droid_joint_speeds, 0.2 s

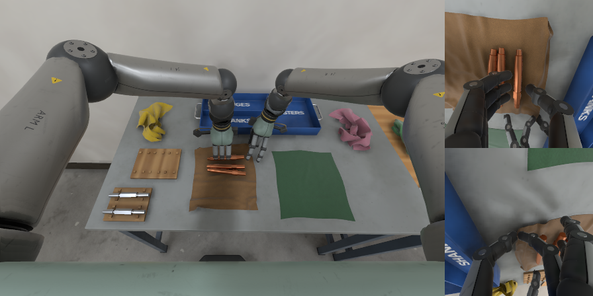R joints 91 23 -121 70 -50 26 -37, 605 -122 31, -10 30 -95, -100 -3 9, 0, tips 0 -10 145, 23 77 145, 0 5 146, -23 77 145. L joints 94 5 -115 79 -66 8 -15, 548 0 62, 0 -1 -100, 100 1 0, 23, tips 0 21 144, 23 -20 146, 0 -20 146, -23 -21 146. Torso joints 813. Base. Head 0 54. Camera 129 -2 669, 58 0 -82, 0 -100 0

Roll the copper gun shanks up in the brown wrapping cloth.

[0.06, -0.12, -0.06, 0.02, -0.13, -0.14, 0.10, 1.00, 0.000, 0.000, 0.000, 0.000, 0.000, 0.000, 0.000, 0.000, 0.000, 0.000, 0.000, 0.000, 0.06, 0.22, -0.01, 0.16, -0.02, 0.03, -0.12, 0.74, 0.000, 0.012, 0.003, 0.000, -0.008, 0.000, 0.000, -0.009, 0.000, 0.000, -0.009, 0.000, 0.000, 0.000, 0.000, 0.00, 0.00, 0.00]
